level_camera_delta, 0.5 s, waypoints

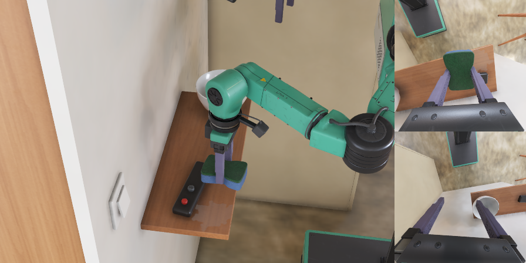R 211 823 1410, 0 100 0, -42 0 -91, 80. L 43 994 997, -1 100 0, -34 0 -94, 47. Camera 2027, -1 66 75, 100 2 0

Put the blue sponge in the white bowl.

R499501501500500500500 L500474613500500499498
